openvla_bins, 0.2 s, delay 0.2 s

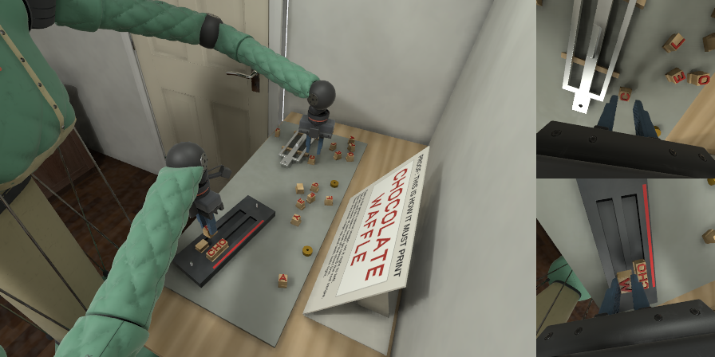R -155 127 782, 11 79 60, 80 29 -53, 19. L 161 -103 1060, -1 74 67, 94 23 -24, 28. Base. Camera 709, 1 -74 -67

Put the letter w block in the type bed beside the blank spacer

128 128 128 128 128 128 30 128 128 128 128 128 128 65 128 128 128
